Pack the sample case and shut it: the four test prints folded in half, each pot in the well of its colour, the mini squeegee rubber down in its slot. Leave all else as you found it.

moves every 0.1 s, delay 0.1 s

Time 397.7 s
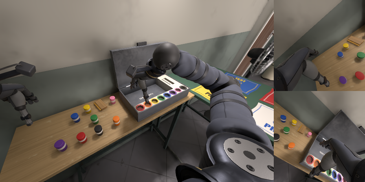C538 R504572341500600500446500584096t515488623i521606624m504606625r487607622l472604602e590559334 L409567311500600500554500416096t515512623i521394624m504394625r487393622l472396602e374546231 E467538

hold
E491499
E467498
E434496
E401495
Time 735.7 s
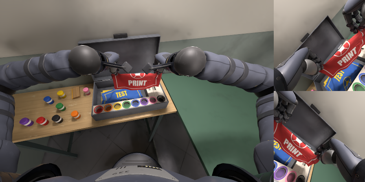C552 R526579342500597526481475595000t512546623i523553626m503556626r487547622l472549609e610559301 L478579342500597526481525405000t515461624i521448626m504452624r488453622l472451609e394556302 E500552

hold
hold
hold
R497500502500499500500 L497500501500499500500
R493501505 L493501502
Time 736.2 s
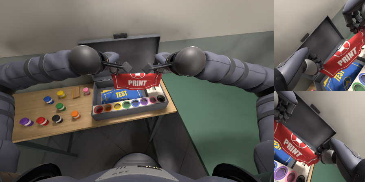C552 R525579342499597526480475595000t512546623i523553626m503556626r487547622l472549609e609559302 L478579342500597526481525405000t515461624i521448626m504452624r488453622l472451609e394556302 E500552

R488501508500498500500 L488502504500498500500
R485501510500497500500 L485502505500497500500
R481502512500496500500 L482502506500496500500
R478503514500495500500 L479503507500495500500
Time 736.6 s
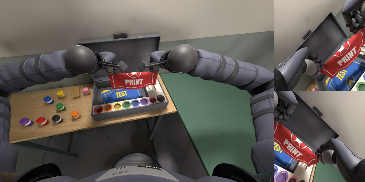C552 R519580347498597525477475594000t512546623i523553626m503556626r487547622l472549609e604560305 L472580344499597525485525404000t515461624i521448626m504452624r488453622l472451609e390557298 E500552

R477503516500495500500 L477503507500495500500
R477502516501495500500 L477503507501495500500
R477502516501495500500 L477503507501495500500
R477503516500495500500 L477504507500495500500
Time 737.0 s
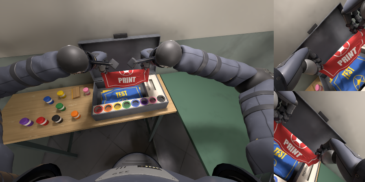C552 R509581353497597525470475592000t512546623i523553626m503556626r487547622l472549609e596561310 L462581348497597526493526404000t515461624i521448626m504452624r488453622l472451609e384558292 E500552

R478505516500494500500e484499508 L478505508500494500500
R479507516501494500500 L480507509500494500500e492499490
R483510517501496500500 L482511511500496500500
R486514516 L486514512
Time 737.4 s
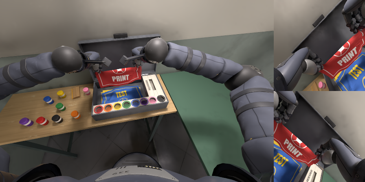C552 R500584361496597525463475589000t512546623i523553626m503556626r487547622l472549609e590562313 L453584352495597525500525403000t515461624i521448626m504452624r488453622l472451609e380558287 E500552

R491519515 L491519512
R496521513 L495521512
R499522511500500501500 L498522511
R500521509 L499521509
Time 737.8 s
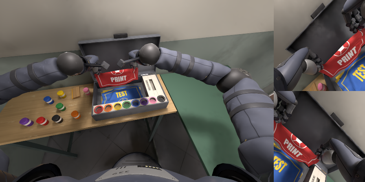C552 R497593366495597525462475589000t512546623i523553626m503556626r487547622l472549609e587567313 L450593357495597525500525403000t515461624i521448626m504452624r488453622l472451609e379562286 E500552

R500521505 L499520505
R500519502 L499519502
R500516500 L500517500
R501513500 L500513499
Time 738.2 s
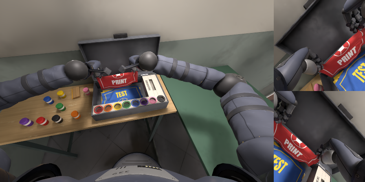C552 R497601368495597525463475589000t512546623i523553626m503556626r487547622l472549609e587571312 L450601359495597525500525403000t515461624i521448626m504452624r488453622l472451609e380566285 E500552

R501510500 L500509499
R501506500 L500506500
hold
R500501500
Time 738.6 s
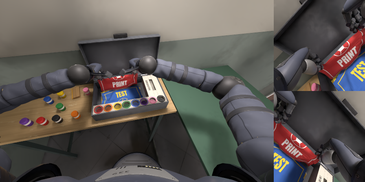C552 R497604368495597525463475589000t512546623i523553626m503556626r487547622l472549609e587573312 L450604358495597525500526403000t515461624i521448626m504452624r488453622l472451609e380567285 E500552

hold
hold
hold
hold
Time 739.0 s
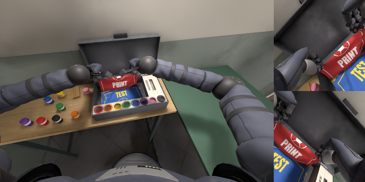C552 R497604368495597525463475589000t512546623i523553626m503556626r487547622l472549609e586573312 L450604358495597525500525403000t515461624i521448626m504452624r488453622l472451609e380567285 E500552

hold
hold
hold
hold
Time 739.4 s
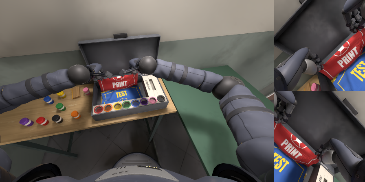C552 R497604368495597525463475589000t512546623i523553626m503556626r487547622l472549609e586573312 L450604358495597525500525403000t515461624i521448626m504452624r488453622l472451609e380567285 E500552

hold
hold
hold
R501502498 L500502498
R501504497 L500504497
